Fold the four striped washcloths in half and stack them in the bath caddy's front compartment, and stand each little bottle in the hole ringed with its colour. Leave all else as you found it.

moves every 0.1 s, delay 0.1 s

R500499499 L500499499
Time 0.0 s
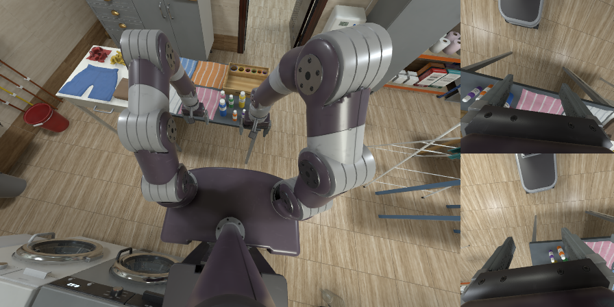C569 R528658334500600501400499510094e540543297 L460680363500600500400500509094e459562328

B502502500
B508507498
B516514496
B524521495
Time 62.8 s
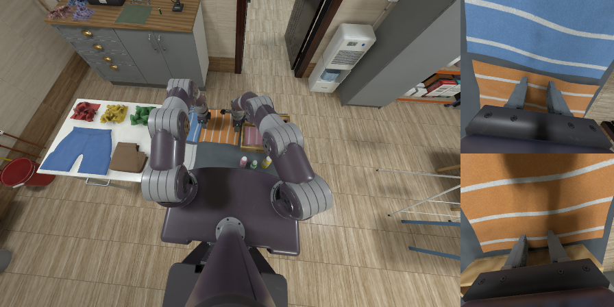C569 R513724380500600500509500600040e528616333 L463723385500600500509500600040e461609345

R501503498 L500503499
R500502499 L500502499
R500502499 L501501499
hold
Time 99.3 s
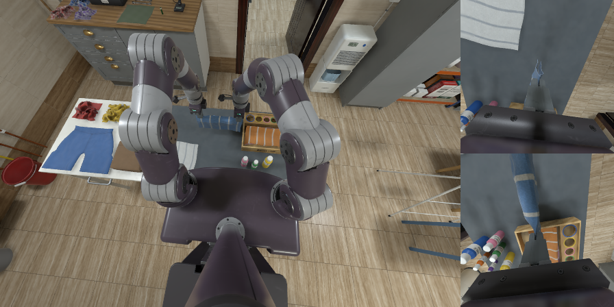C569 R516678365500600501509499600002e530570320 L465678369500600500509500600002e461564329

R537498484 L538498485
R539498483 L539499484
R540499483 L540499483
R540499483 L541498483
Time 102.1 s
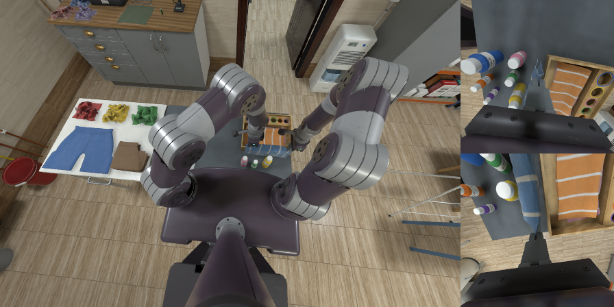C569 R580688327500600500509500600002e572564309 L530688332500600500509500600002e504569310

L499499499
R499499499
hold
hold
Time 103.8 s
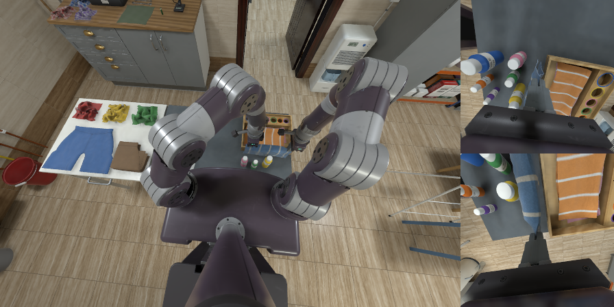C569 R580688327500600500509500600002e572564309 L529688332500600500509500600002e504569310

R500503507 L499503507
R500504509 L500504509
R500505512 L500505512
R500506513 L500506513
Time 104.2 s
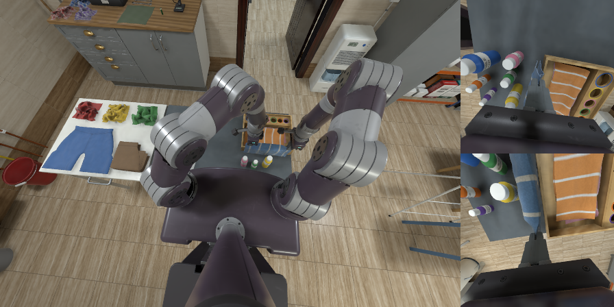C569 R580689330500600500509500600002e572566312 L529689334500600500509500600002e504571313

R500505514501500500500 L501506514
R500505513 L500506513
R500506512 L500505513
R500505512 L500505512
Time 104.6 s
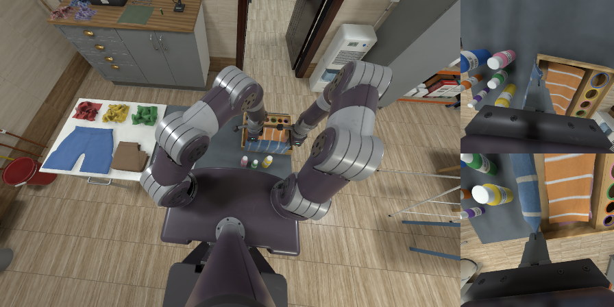C569 R581692336500600500509500600002e572570315 L530692341500600500509500600002e504575316

R501505513 L500506513
R501506514 L500506514
R500506514 L500506514
R500506513 L500507513
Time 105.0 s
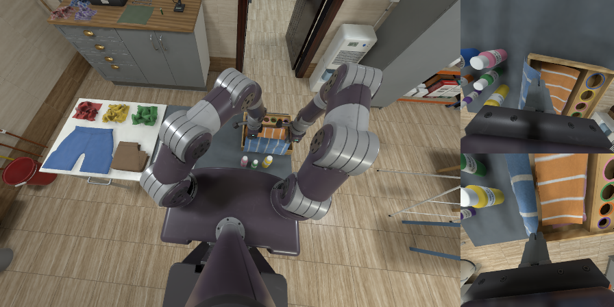C569 R581696343500600500509500600002e572574318 L531696348500600500509500600002e504580320

R500507513 L500507513
R500508512 L501507513
R500508513 L500508512
R500508513 L500509512
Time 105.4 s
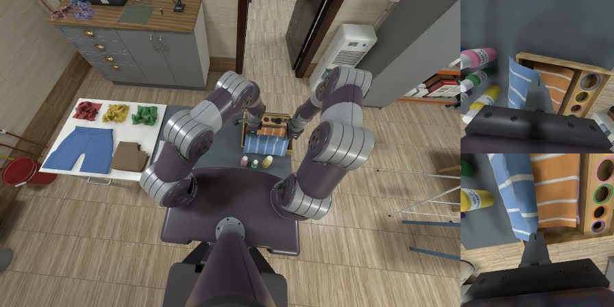C569 R582699348500600500509500600002e572579322 L531699353500600500509500600002e504585323

R500508512 L500509512
R500508511 L500508511
R500508511 L500508511
R500508511 L500508511
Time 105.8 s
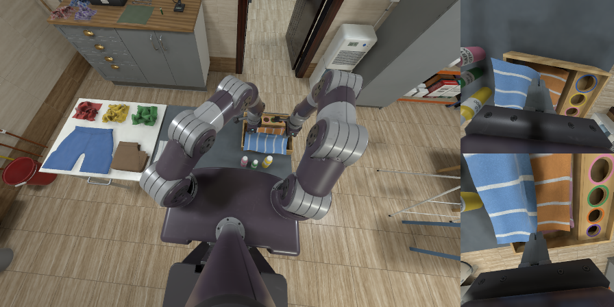C569 R582703354500600500509500600002e572584325 L532703359500600500509500600002e504591326

R501508510 L500509511
R501508510 L500509510
R500508510 L500508510
R499508509 L499508509
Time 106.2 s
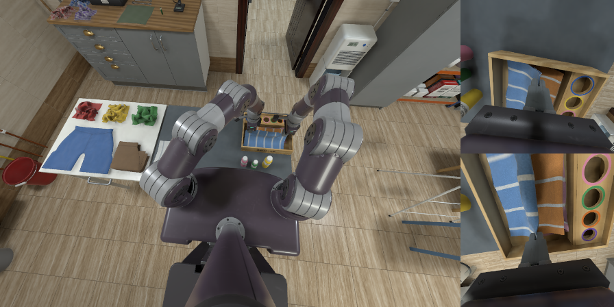C569 R583708360500600500509500600002e572589327 L532708364500600500509500600002e504597329

R500507509 L500507509
R500507509 L500507510
R500507509 L500507509
R500506509 L500507509
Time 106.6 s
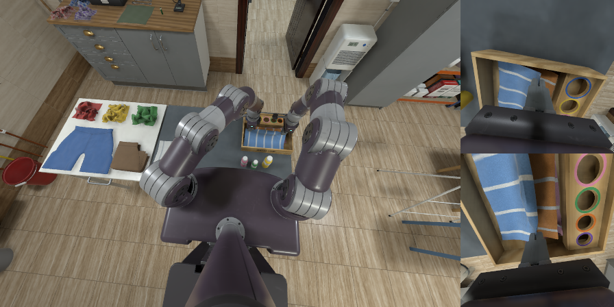C569 R583712364500600500509500600002e572595329 L533712369500600500509500600002e503604331

R500505508 L499506508
R500505507 L499505507
R499504507 L500505506
R499504507 L500504506
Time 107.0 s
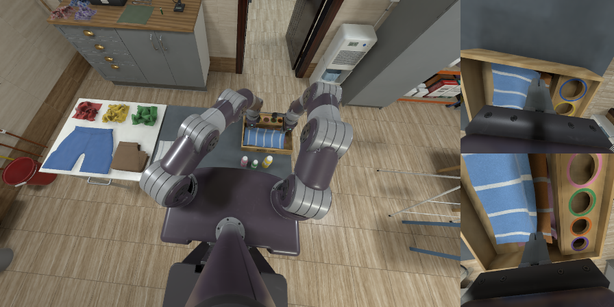C569 R584715368500600500509500600002e572599331 L533715373500600500509500600002e503609332

R500503507 L500503506
R500503506 L499503505
R500501505 L499502504
R499500502 L499501502
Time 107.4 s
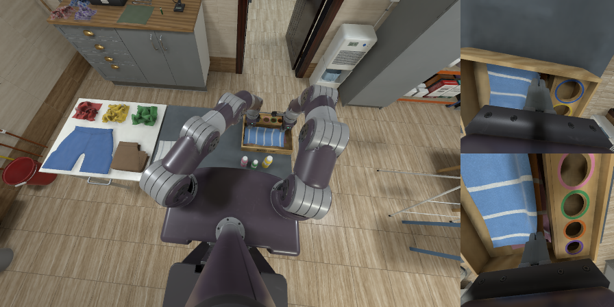C569 R584717371500600500509500600002e572603332 L533717376500600500509500600002e502614333

R499499501 L499500500
hold
hold
hold
R499499500500500500510 L499499500500500500510
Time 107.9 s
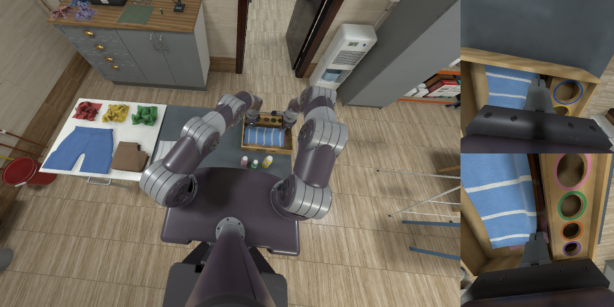C569 R584717372500600500509500600002e572604332 L533717377500600500509500600002e502615333

R499499501500500500512 L499499501500500500512
R499499501
R500499501 L499499500
R500498500 L499498500
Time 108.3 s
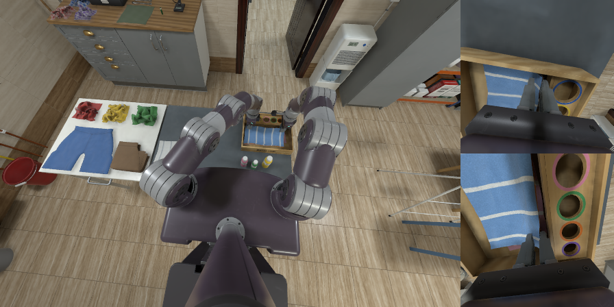C569 R584717373499600500509500600014e572604332 L533718377500600500509500600014e502616333

hold
R499497499 L499497499
R499496499 L499497498
R499494499 L499495498
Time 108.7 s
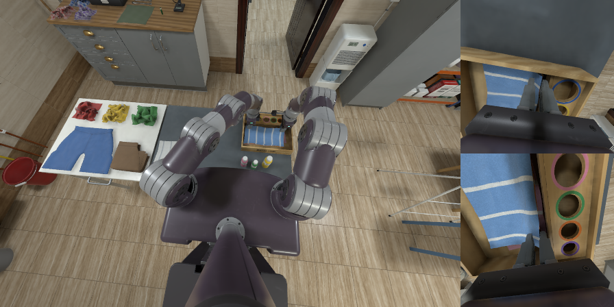C569 R584717373499600500509500600014e572604332 L534717378500600500509500600014e502616333

R499492499 L499492499
R499489499 L499488499
R499486499500500500503 L498486499500500500503
R499484499 L499485499
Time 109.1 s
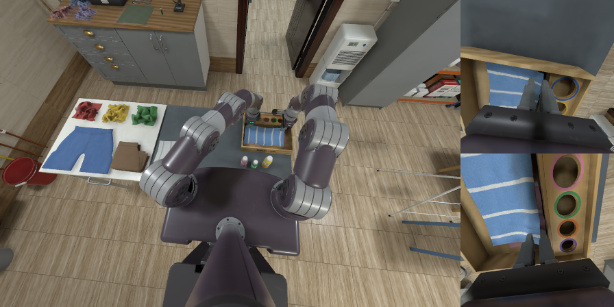C569 R584714373499600500509500600014e572601332 L534714377500600500509500600014e502613333

R498484499500500499504 L498484499500500500504
R497483499 L497482499
R496481500500500500506 L496480499500500500506
R495479500 L494479499
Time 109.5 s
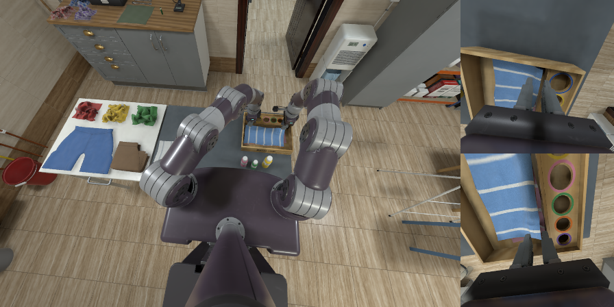C569 R584707373500600500509500600021e571595331 L533707377500600500509500600021e502606333

R493479499499500500503 L493479499500500500503
R494483499 L494483499
R495489499500500500500 L495488499
R497494499 L497494500
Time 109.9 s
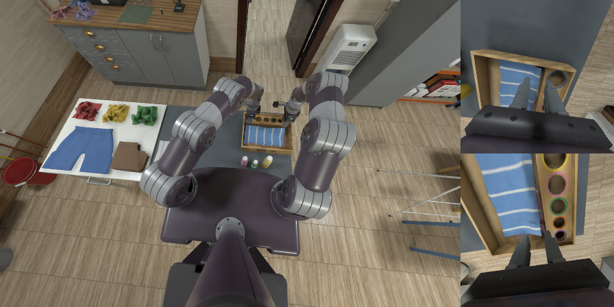C569 R582699374500600500509500600030e570588330 L531699378500600500509500600030e500597333

hold
L499499499
hold
hold
B497507500
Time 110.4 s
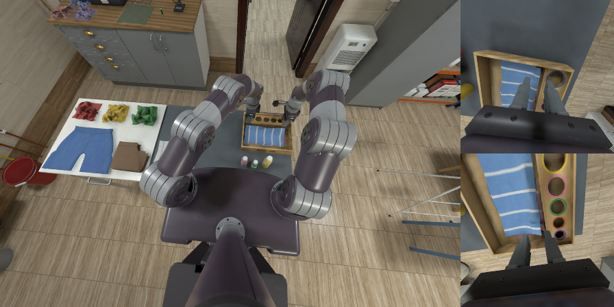C569 R581698373500600500509500600030e569587329 L530698378500600500509500600030e500596333

B491518500
R496497499 B484530500
L494497497 B479541500
B476548500
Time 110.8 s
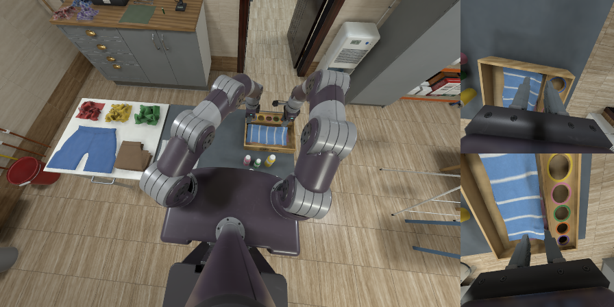C569 R580698373499600500509500600030e564587327 L529698377499600500509500600030e494596330

B475552500
B475552500
B476549499
B479541500
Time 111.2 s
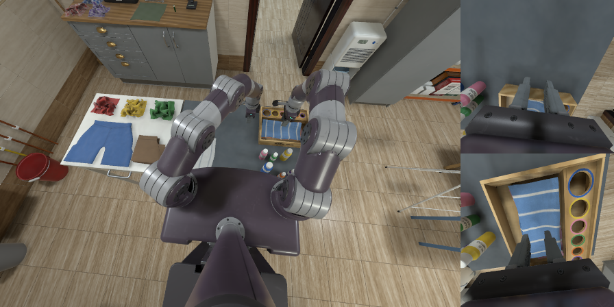C569 R581697374500600500509500600030e567587329 L531697378500600500509500600030e497596332

B484532500
B490520500
B495508500
hold
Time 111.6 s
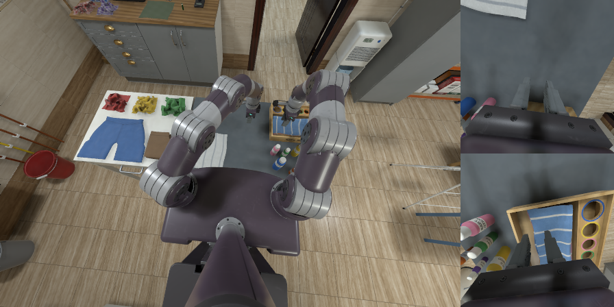C569 R582697374500600500509500600030e570588330 L531697378500600500509500600030e501596333

hold
hold
hold
hold
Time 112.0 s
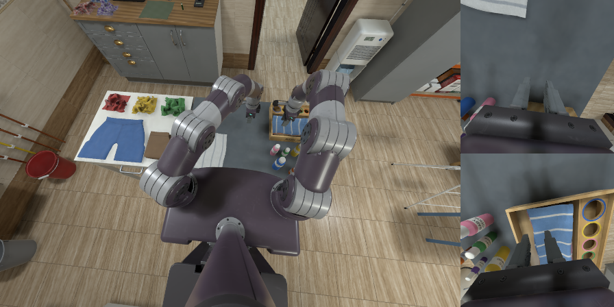C569 R581698374500600500509500600030e568587329 L530698378500600500509500600030e499596332

hold
hold
hold
R496499498 L496499498
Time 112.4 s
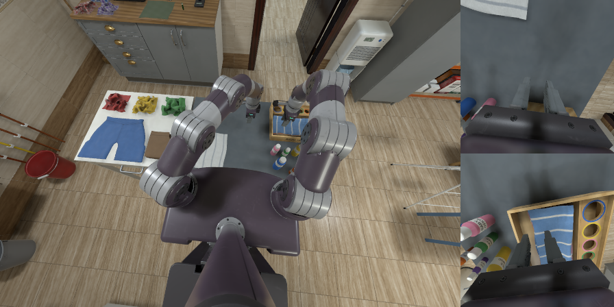C569 R581698374500600500509500600030e570587330 L531697378500600500509500600030e500596333

R490499496 L490499496
R483498493 L483499493
R478498491 L477499491
R471499489 L471499489
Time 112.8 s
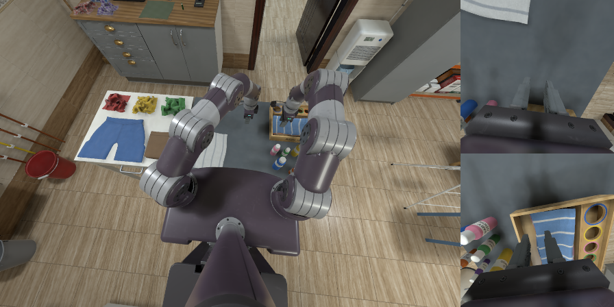C569 R578698373500600500509500600030e567586329 L528698377500600500509500600030e498593333

R466500487500500500503 L466499487500500500503
R462499486 L461499485
R458499484500500500504 L457500484
R454500483 L454500483
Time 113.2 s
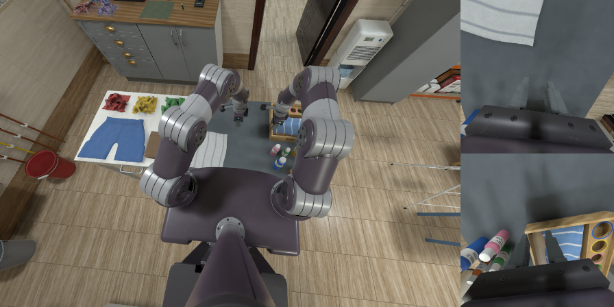C569 R563698367500600500509500600033e558583328 L512698371500600500509500600033e491586333

R451500482 L452500481
R450500481 L451500481
R450500480500500501503 L450500481499500501504
R450500481 L450500481
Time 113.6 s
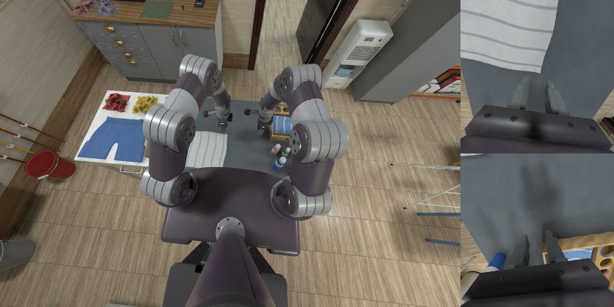C569 R542698360501600500509500600034e545580326 L492698364501600501509499600033e480579333

R450501481 L450501481
R452501481 L452501481
R454500481 L454501481
R458500483 L458501483
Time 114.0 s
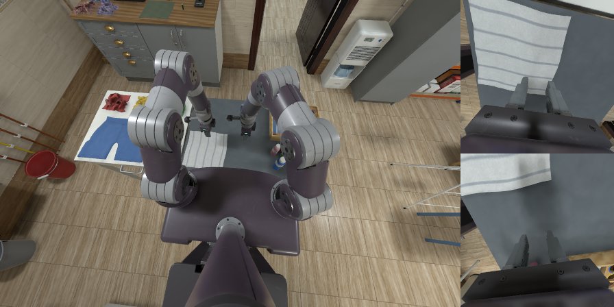C569 R521699352501600500509500600037e530579322 L470699356501600500509500600037e466575333

R461501484500500500503 L461501485500500500503
R466501486 L466501486
R471501488 L471501488500500501500
R477501490 L478501490
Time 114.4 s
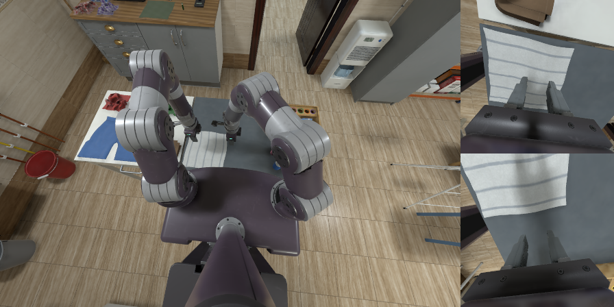C569 R505699346501600500509499600040e518580317 L454699350501600500509500600040e453575331

R484502491 L484501492
R489504493 L489503494
R492506494 L492507495
R494510494 L493510495
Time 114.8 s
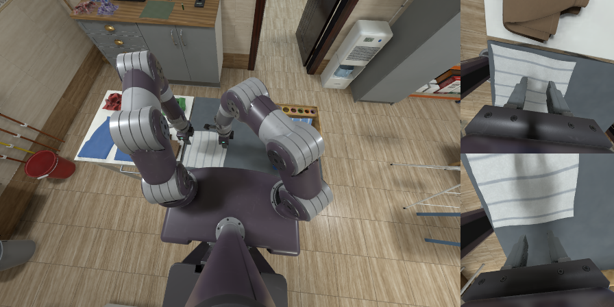C569 R495701342501600500509500600040e513582315 L445701346500600500509500600040e447575331

R495514494 L494513495
R495515495 L495515496
R495515496 L496516496
R496515496 L496515496
